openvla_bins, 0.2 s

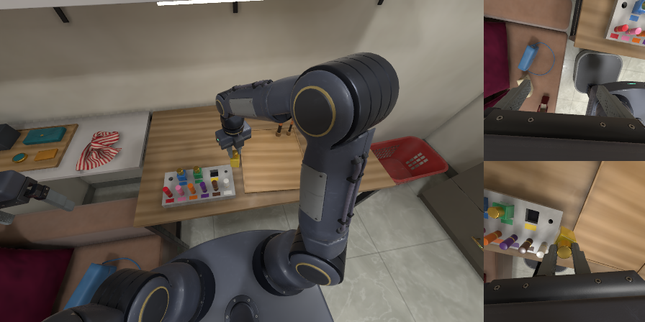R -27 -32 668, 0 57 82, 87 -40 28, 24. L -444 110 388, 0 57 82, 97 -20 14, 110. Camera 705, 0 -56 -83

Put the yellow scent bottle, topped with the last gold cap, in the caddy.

117 129 128 128 84 64 0 128 128 128 128 128 128 255
